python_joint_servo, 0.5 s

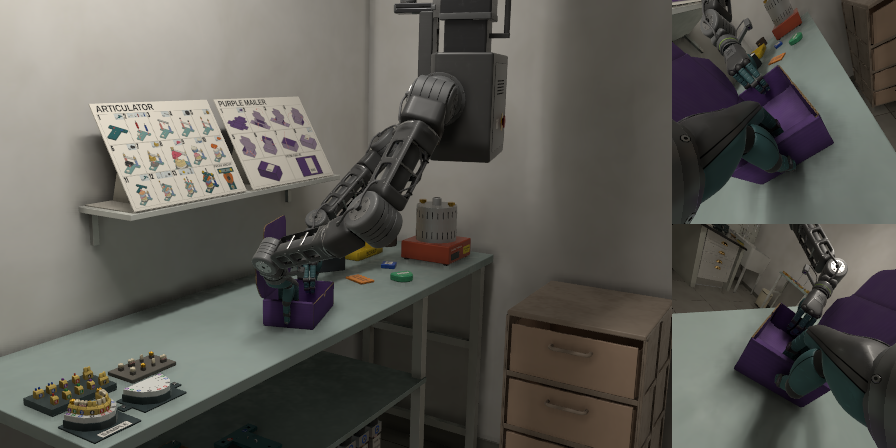R joints 58 25 -110 70 -36 28 81, 439 -10 45, -2 21 -98, -7 97 22, 3, tips 18 42 121, 25 59 125, 9 60 125, -10 43 55. L joints 13 38 -40 81 -99 56 102, 423 200 32, 0 -4 -100, -9 100 -4, 13, tips 15 -29 127, 21 -54 122, 4 -60 126, -13 -54 120. Torso joints 589. Base. Camera -300 1972 671, 31 -93 -20, -95 -32 0
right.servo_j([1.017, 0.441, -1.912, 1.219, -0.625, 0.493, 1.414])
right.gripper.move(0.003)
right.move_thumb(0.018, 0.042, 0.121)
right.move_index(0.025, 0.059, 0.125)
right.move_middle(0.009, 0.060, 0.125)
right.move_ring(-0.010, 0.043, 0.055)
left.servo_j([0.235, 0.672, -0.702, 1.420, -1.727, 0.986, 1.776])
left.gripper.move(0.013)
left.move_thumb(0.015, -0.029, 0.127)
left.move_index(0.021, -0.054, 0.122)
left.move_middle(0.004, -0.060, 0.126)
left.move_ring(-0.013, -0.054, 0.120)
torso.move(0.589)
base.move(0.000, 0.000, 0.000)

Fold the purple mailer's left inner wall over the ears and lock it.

right.servo_j([0.996, 0.426, -1.914, 1.191, -0.626, 0.493, 1.406])
right.gripper.move(0.000)
right.move_thumb(0.020, 0.068, 0.108)
right.move_index(0.020, 0.042, 0.118)
right.move_middle(0.005, 0.042, 0.116)
right.move_ring(-0.010, 0.042, 0.056)
left.servo_j([0.230, 0.674, -0.698, 1.423, -1.721, 0.983, 1.774])
left.gripper.move(0.000)
left.move_thumb(0.017, -0.044, 0.124)
left.move_index(0.020, -0.044, 0.117)
left.move_ring(-0.011, -0.046, 0.116)
torso.move(0.588)
